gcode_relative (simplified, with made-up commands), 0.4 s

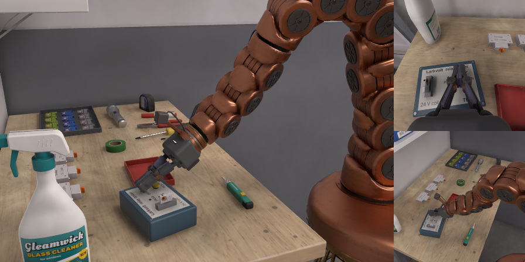R 513 354 76, 51 65 -57, 79 -62 0, 0. Camera 118 972 472, 38 -86 -35, -91 -41 1

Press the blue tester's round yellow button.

G91 G1 X-16.1 Y-28.4 Z9.6 A-1.8 B2.0 C-4.1 S0.0
